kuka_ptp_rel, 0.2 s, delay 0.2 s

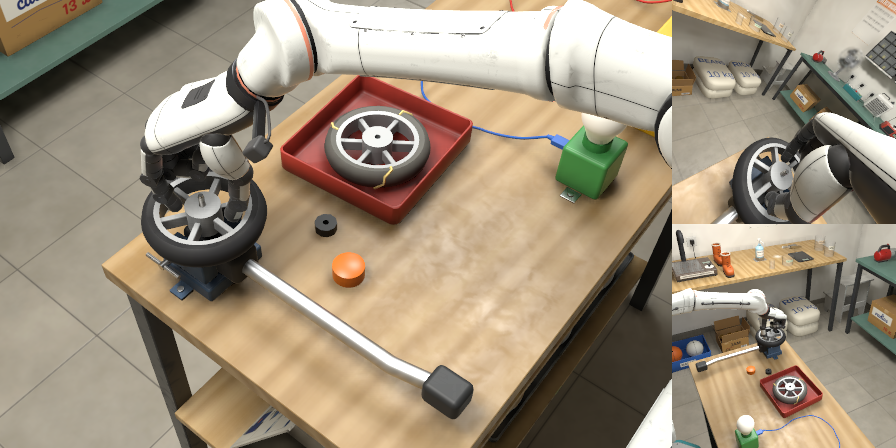R joints -7 23 84 7 45 -42, 742 152 122, -1 0 -100, 89 45 -1, 35, tips 22 27 176, 22 105 178, 9 63 97, -14 58 87, -31 57 79. Torso joints 421. Camera 171 565 878, 42 -49 -76, -77 -64 -1

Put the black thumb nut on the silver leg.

PTP_REL {A1 1.11, A2 -2.00, A3 -0.76, A4 -1.10, A5 3.49, A6 -1.24}
GRIP(34.5)
SET_ring({ring_x 0.1, ring_y 0.1, ring_z 2.1})
SET_little({little_x 0.1, little_y 0.4, little_z 1.0})
